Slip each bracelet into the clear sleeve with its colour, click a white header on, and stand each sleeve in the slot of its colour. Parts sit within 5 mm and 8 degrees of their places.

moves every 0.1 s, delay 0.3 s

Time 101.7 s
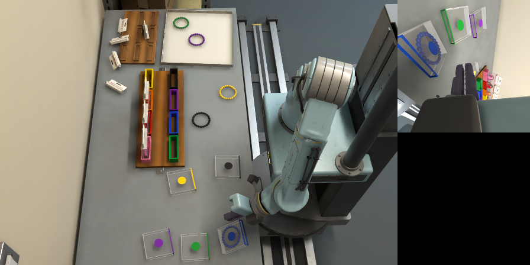C558 R517796369428569492432427493000e569687404

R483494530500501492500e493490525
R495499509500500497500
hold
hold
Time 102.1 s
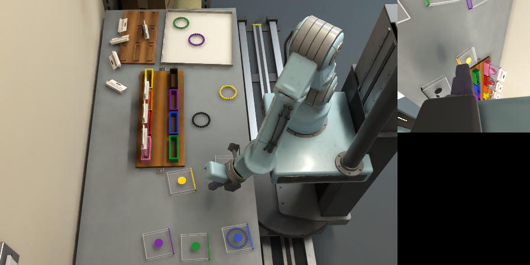C558 R508792387441580493420440494000e564680420

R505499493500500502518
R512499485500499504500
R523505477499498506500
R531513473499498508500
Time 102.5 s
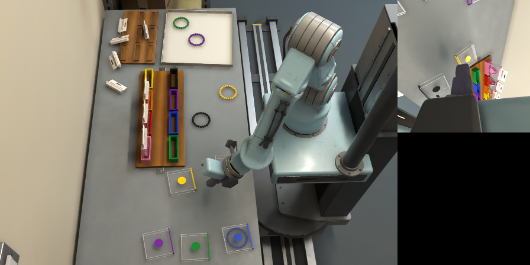C558 R508792386440580493420440494000e565680420

R536519471499498510500
R537522472499498511500
R537524473499498510500
R536525475499498510500
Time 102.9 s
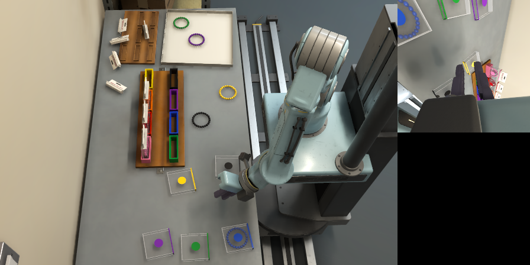C558 R520797375432572491428431492018e569684409

R533525479499498509500
R529524484500498507500e526529466
R520520490500499505500
R512515496
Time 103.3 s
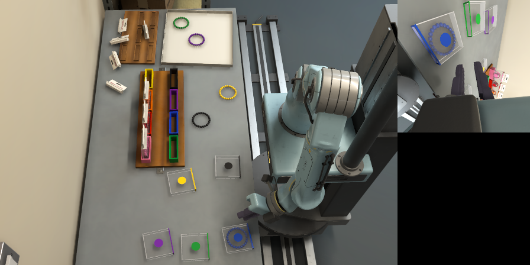C558 R536808364422561487439421491018e577697390

R504508500500500501500
hold
hold
hold
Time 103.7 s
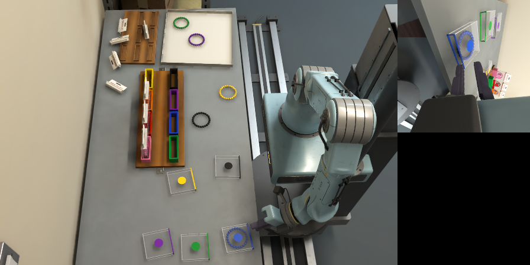C558 R542814362419557487443418491018e583704382

R496507499
R492513498
R489512498
R490507499
R492503499
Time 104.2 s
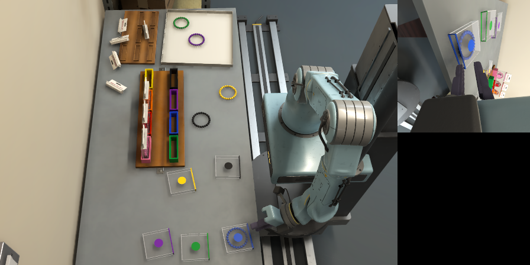C558 R541816361419557487443418491018e582707380

R494501499
R496501499
R497501499
R498501499
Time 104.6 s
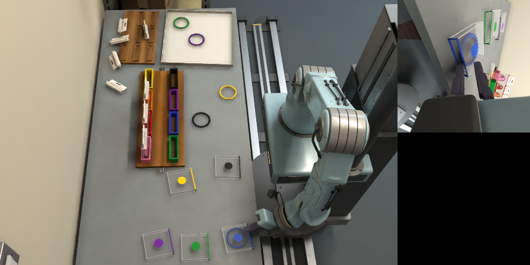C558 R537819361419557487443418491018e579709379

hold
hold
R500500500500500500482
hold
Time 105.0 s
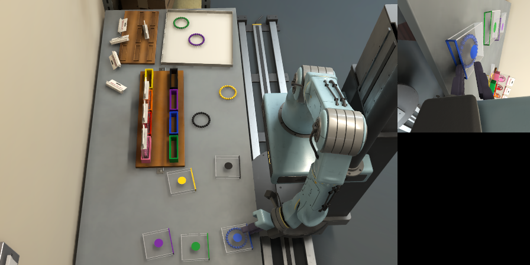C558 R535819361419557487443418491018e579709379

hold
hold
R500501500
hold
hold
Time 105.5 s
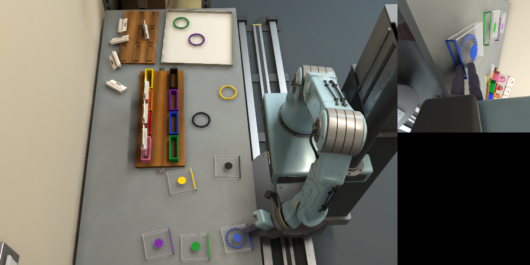C558 R535819361419557487443418491007e579709379

hold
R499496500
R497491500
R495489499
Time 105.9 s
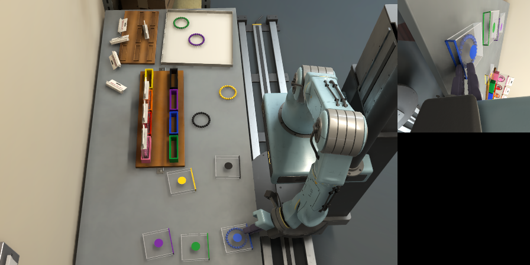C558 R535819361418556487444417491006e579709379

R494489499
R493490499
R492490499
R492490499
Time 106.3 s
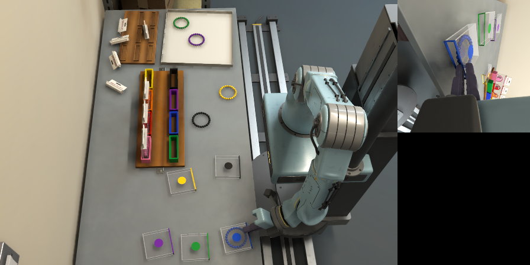C558 R534815360419557487444418491004e578705382

R493491499
R494492499
R495494499
R496496499
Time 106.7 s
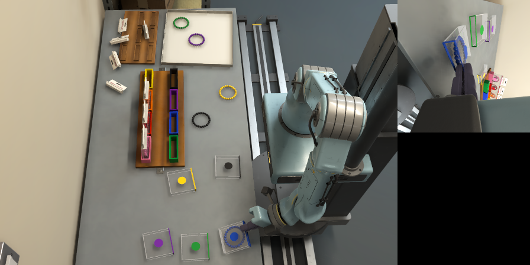C558 R531810360419557487444418491001e577701386

R499498500
hold
hold
R497492500
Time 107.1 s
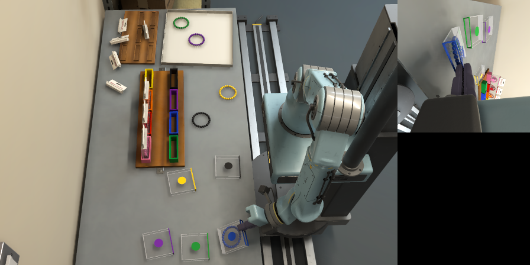C558 R529808360419557487443418491001e576700387

R494483501
R487478507500500497500
R480478515500500493500
R473479527500501490500
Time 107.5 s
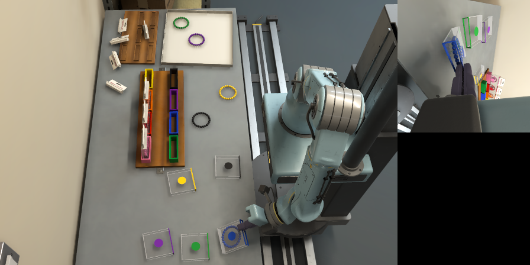C558 R529806360419557487443418491001e576697390

R471483537501501488500
R471487541501501487500
R471489543501502486500
R471490544501502486500e491483538
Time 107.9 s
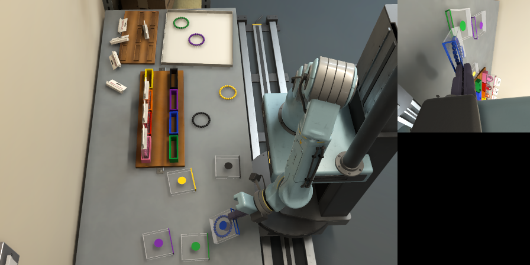C558 R520796368426566488435425491001e569686406

R472491543501502487500
R478493535501501490500
R483495527501501492500
R486496523501501493500
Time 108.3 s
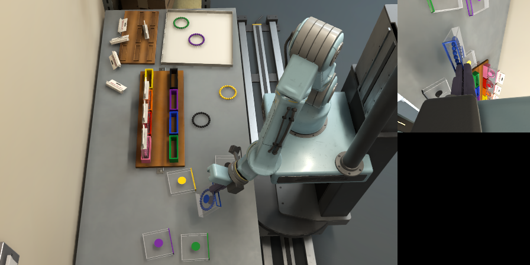C558 R507792387441580490420440492001e564679423

R486497522501501493500e490497519
R486497523501501493500e484497525
R486497523501501493500
R487497523501500494500
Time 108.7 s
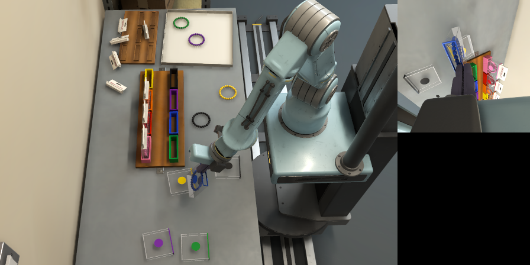C558 R500790400451587492413450493001e561677430

R487498524501500493500
R485497526501501492500e485501525
R483497528501501492500e487502523
R484498529501501492500e487503522
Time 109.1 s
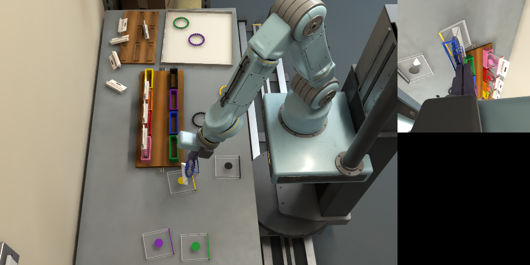C558 R494788410460591494409459493001e554676442

R481498535501501490500e485504523
R477498541501501488500e481506525
R476499545502502487500e478509527
R476500547502502487500e476512527
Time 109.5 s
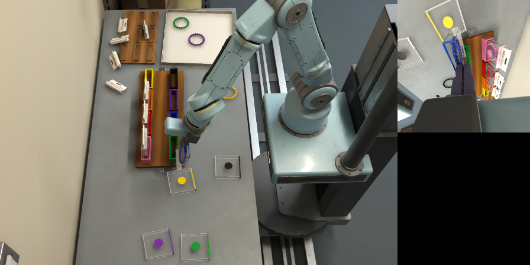C558 R487787422471596496404471495001e548677452

R478503545502501488500
R482506541502501490500
R488508530502501493500
R494509519501501496500
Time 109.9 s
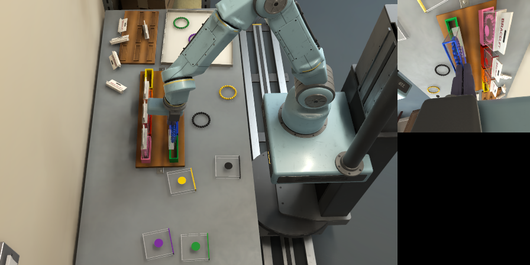C558 R477787442490599498401490497001e538682464

R498507510
hold
hold
hold
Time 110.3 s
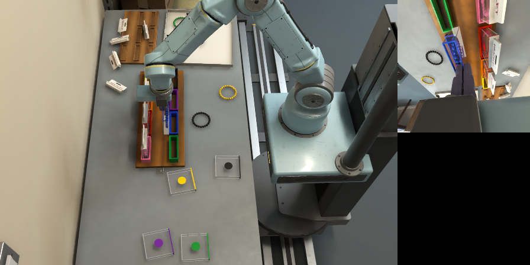C558 R473790454500600500400500498001e533686468

R506501504501499499500
R511502508502499498500
R513503509
R511504507501500499500
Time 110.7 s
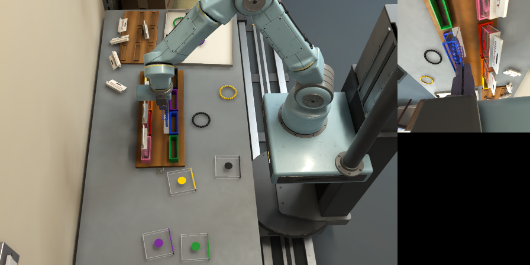C558 R473791454500600500400500498001e533686468

R506506504
R502510502
R500515501
R500517500
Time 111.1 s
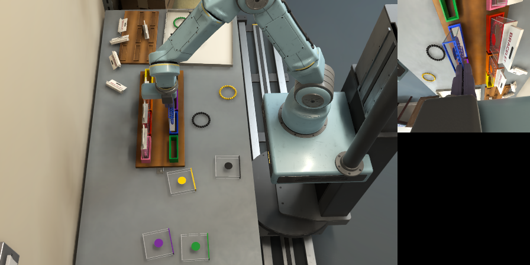C558 R478792457502600502400502497001e535685469

R500516500
R500512500
R500506500
hold
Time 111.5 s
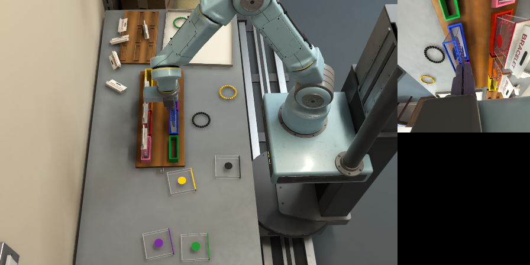C558 R478799458502600502400502498001e530688469

R500501500501500500500
hold
hold
R500501500500500500510
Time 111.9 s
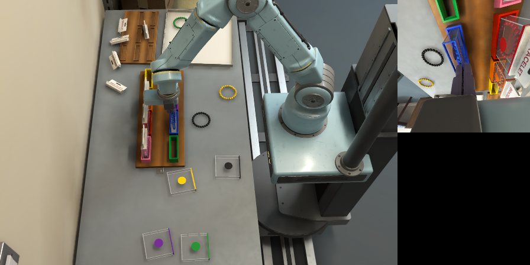C558 R478801458502600502400502497001e530688469

R500501500500500500507
hold
hold
hold
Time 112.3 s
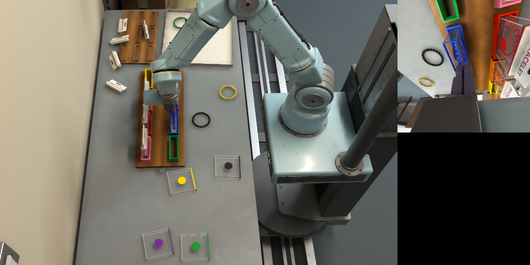C558 R478801458502600502400502498012e529688469

R501496500
R502492500
R501485500500501500500
R500481503
